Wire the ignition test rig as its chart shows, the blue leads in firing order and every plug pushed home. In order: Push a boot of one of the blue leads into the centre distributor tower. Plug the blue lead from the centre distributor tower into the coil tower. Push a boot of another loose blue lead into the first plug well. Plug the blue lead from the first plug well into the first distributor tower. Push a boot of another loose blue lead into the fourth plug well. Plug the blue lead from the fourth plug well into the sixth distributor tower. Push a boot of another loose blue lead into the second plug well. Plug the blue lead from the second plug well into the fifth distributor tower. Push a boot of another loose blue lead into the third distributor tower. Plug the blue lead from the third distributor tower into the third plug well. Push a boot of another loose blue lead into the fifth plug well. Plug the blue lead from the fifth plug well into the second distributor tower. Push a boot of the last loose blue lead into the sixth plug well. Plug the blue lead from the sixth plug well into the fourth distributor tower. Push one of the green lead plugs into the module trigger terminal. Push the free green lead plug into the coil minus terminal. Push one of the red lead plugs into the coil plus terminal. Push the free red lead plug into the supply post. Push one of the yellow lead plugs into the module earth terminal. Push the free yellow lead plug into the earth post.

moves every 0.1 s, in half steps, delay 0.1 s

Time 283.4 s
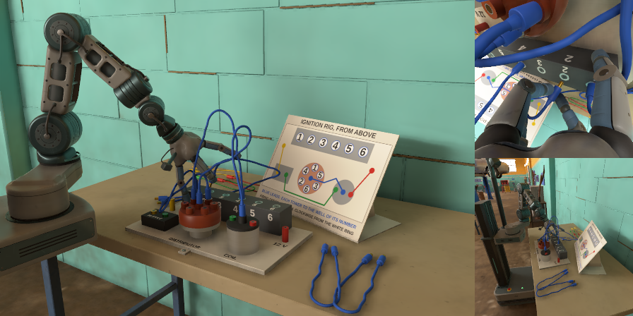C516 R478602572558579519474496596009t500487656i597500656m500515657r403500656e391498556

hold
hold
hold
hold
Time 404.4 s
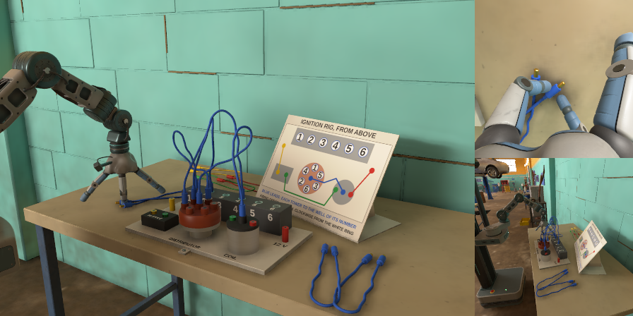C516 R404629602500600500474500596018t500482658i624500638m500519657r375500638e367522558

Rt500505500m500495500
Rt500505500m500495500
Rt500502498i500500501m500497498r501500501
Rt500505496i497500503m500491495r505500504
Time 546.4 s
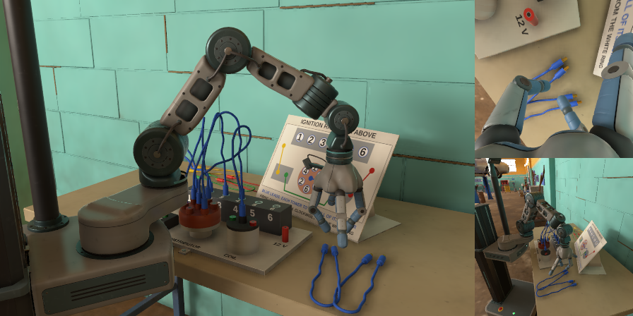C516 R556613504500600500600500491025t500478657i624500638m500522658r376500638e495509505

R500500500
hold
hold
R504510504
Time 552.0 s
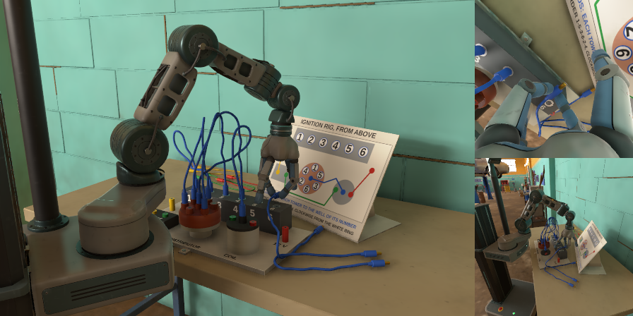C516 R525608552494599492583500444010t500486657i597500656m500515657r403500656e473508528

hold
hold
hold
hold
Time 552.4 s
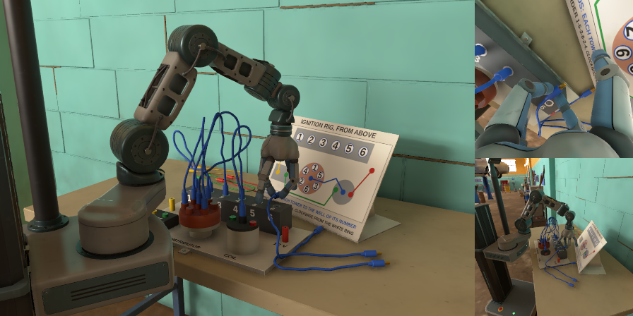C516 R525608552494599492583500444010t500486657i597500656m500515657r403500656e473508528

hold
hold
hold
hold
hold
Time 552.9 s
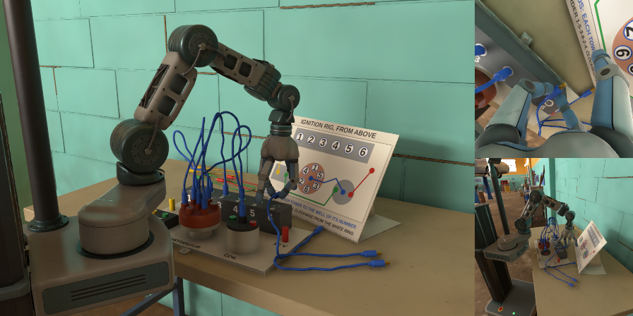C516 R525608552494599492583500444010t500486657i597500656m500515657r403500656e473508528

hold
hold
hold
hold
hold
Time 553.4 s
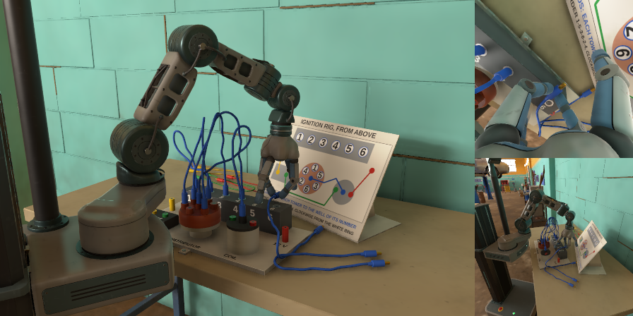C516 R525608552494599492583500444010t500486657i597500656m500515657r403500656e473508528

hold
hold
hold
hold
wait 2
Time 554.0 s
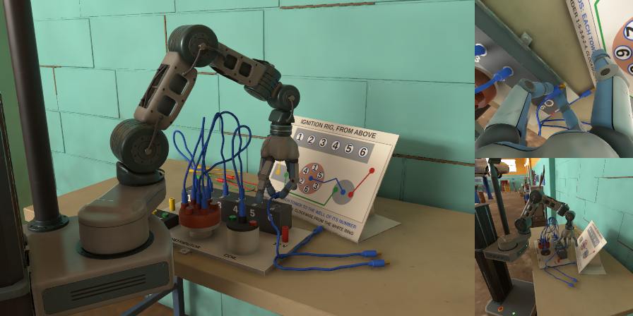C516 R525608552494599492583500444010t500486657i597500656m500515657r403500656e473508528

hold
hold
hold
hold
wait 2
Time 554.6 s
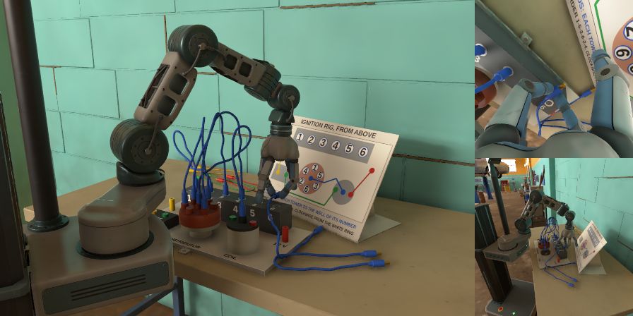C516 R525608552494599492583500444010t500486657i597500656m500515657r403500656e473508528

hold
hold
hold
hold
hold
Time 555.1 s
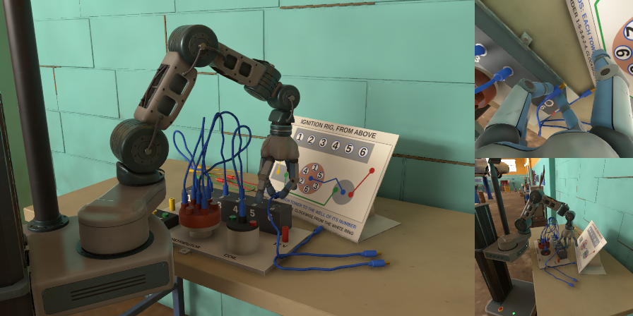C516 R525608552494599492583500444010t500486657i597500656m500515657r403500656e473508528

hold
hold
hold
hold
hold
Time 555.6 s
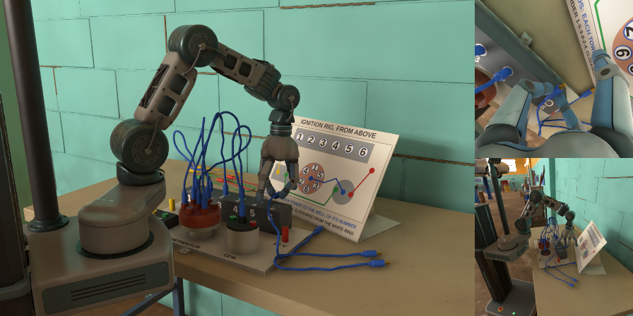C516 R525608552494599492583500444010t500486657i597500656m500515657r403500656e473508528

hold
hold
hold
hold
hold
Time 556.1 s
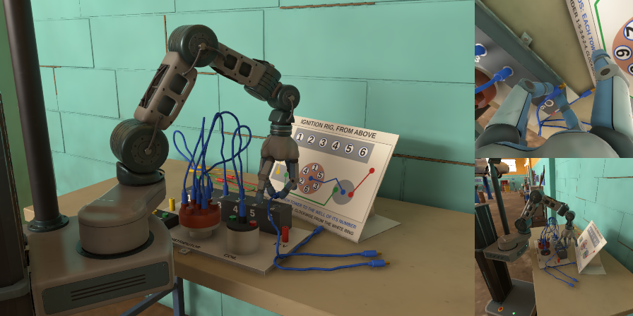C516 R525608552494599492583500444010t500486657i597500656m500515657r403500656e473508528

hold
hold
hold
hold
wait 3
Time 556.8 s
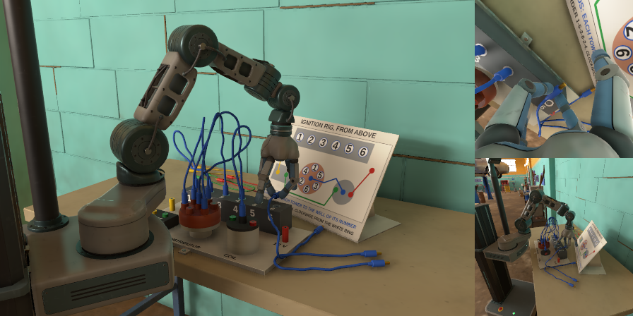C516 R525608552494599492583500444010t500486657i597500656m500515657r403500656e473508528

hold
hold
hold
hold
hold
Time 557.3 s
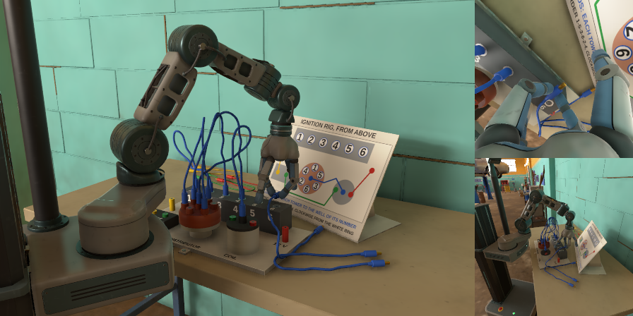C516 R525608552494599492583500444010t500486657i597500656m500515657r403500656e473508528

hold
hold
hold
hold
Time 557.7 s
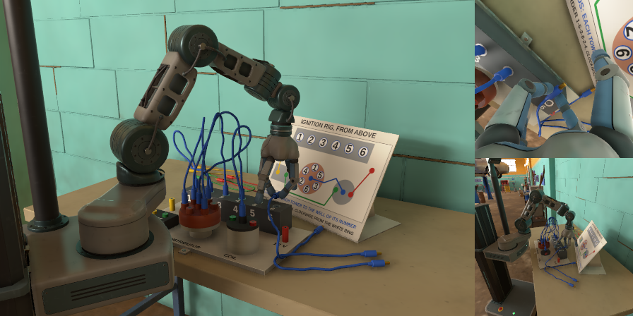C516 R525608552494599492583500444010t500486657i597500656m500515657r403500656e473508528

hold
hold
hold
hold
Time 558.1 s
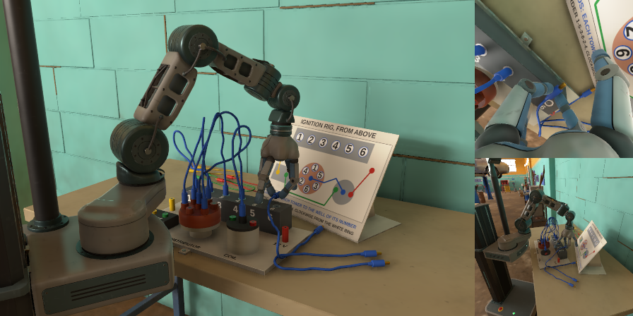C516 R525608552494599492583500444010t500486657i597500656m500515657r403500656e473508528

hold
hold
hold
hold
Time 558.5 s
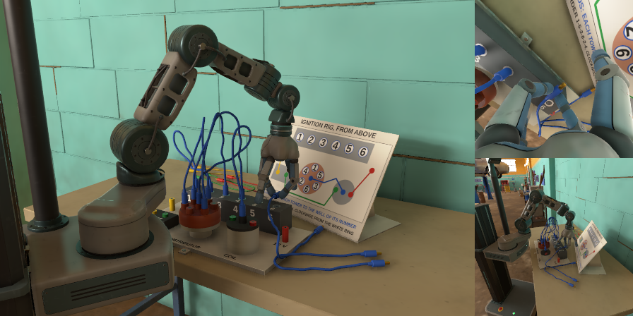C516 R525608552494599492583500444010t500486657i597500656m500515657r403500656e473508528

hold
hold
hold
hold
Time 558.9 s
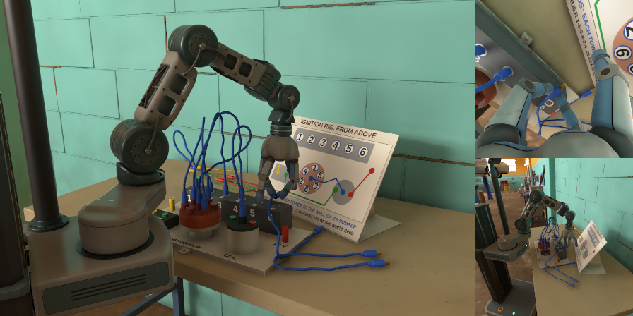C516 R525608552494599492583500444010t500486657i597500656m500515657r403500656e473508528

hold
hold
hold
hold
hold
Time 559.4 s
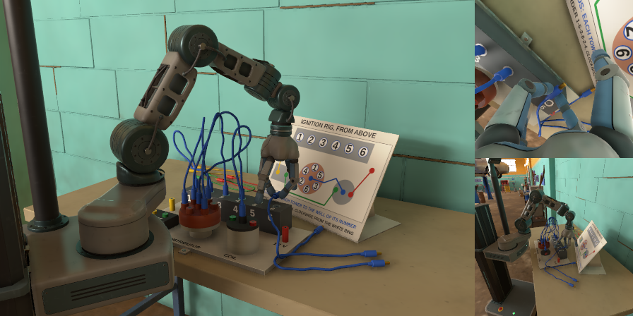C516 R525608552494599492583500444010t500486657i597500656m500515657r403500656e473508528

hold
hold
hold
hold
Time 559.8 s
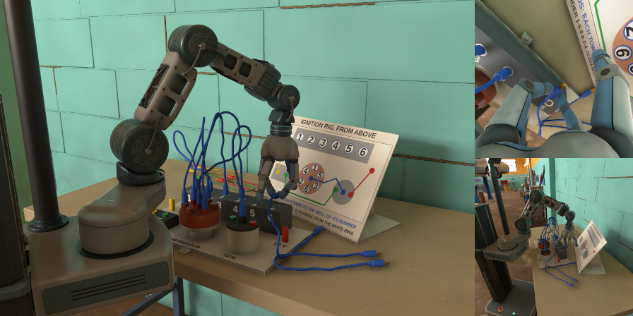C516 R525608552494599492583500444010t500486657i597500656m500515657r403500656e473508528

hold
hold
hold
hold
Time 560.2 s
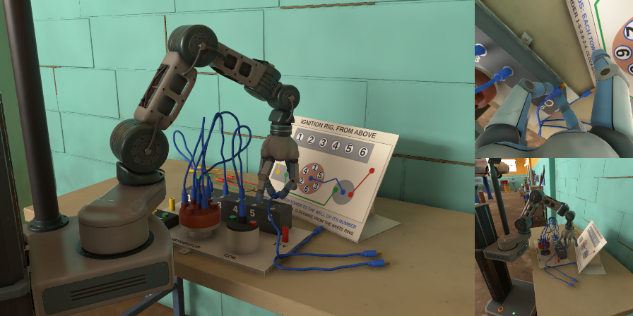C516 R525608552494599492583500444010t500486657i597500656m500515657r403500656e473508528

hold
hold
hold
hold
hold
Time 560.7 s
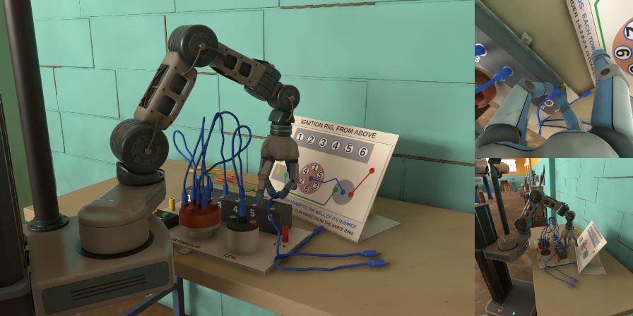C516 R525608552494599492583500444010t500486657i597500656m500515657r403500656e473508528

hold
hold
hold
hold
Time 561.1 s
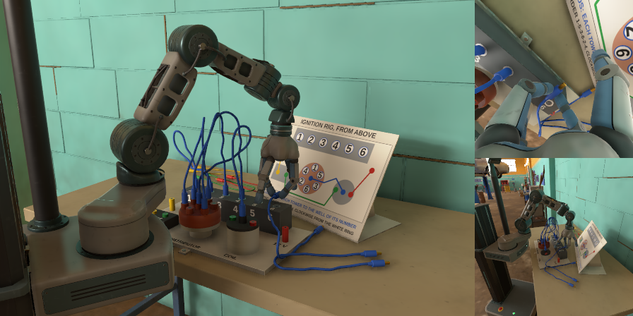C516 R525608552494599492583500444010t500486657i597500656m500515657r403500656e473508528

hold
hold
hold
hold
hold
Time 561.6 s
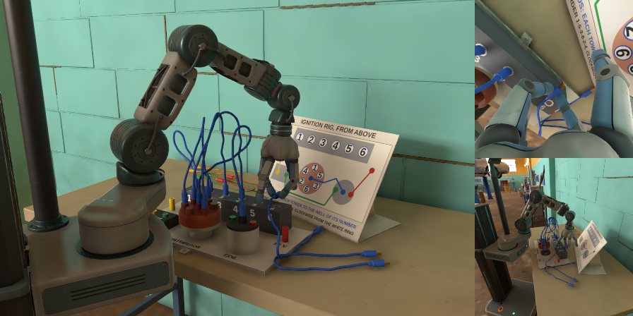C516 R525608552494599492583500444010t500486657i597500656m500515657r403500656e473508528

hold
hold
hold
hold
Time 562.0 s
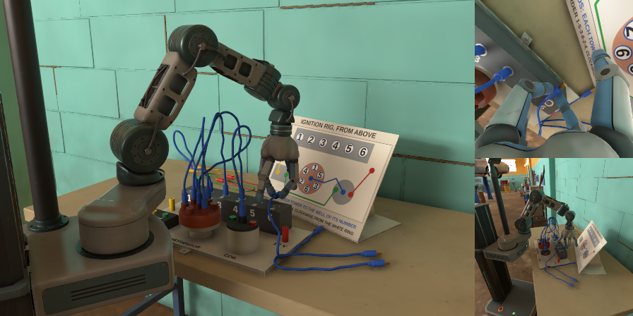C516 R525608552494599492583500444010t500486657i597500656m500515657r403500656e473508528

hold
hold
hold
hold
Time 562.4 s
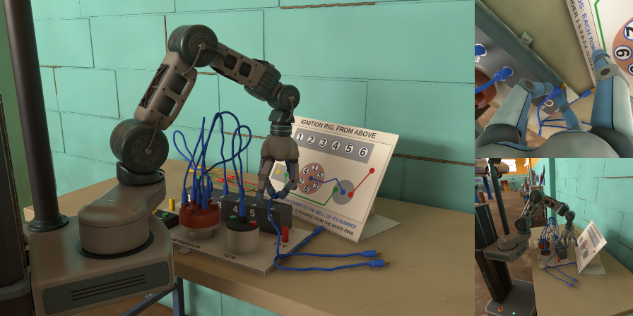C516 R525608552494599492583500444010t500486657i597500656m500515657r403500656e473508528

hold
hold
hold
hold
hold
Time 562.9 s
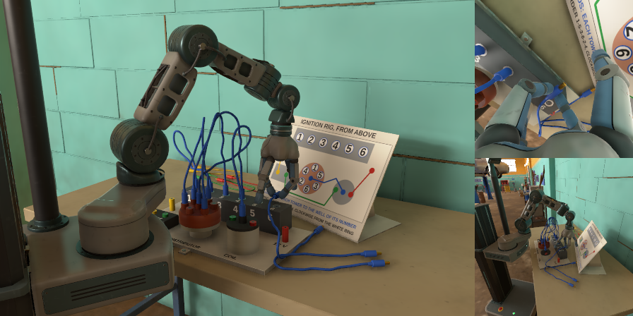C516 R525608552494599492583500444010t500486657i597500656m500515657r403500656e473508528

hold
hold
hold
hold
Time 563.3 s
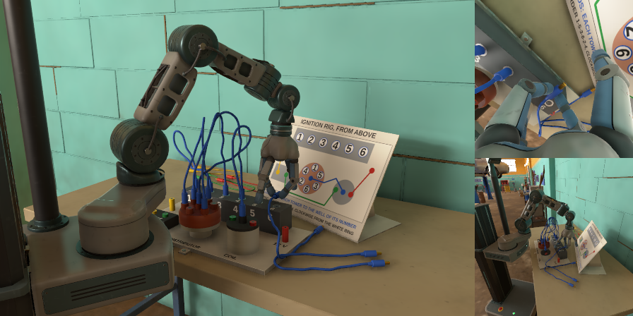C516 R525608552494599492583500444010t500486657i597500656m500515657r403500656e473508528

hold
hold
hold
hold
hold
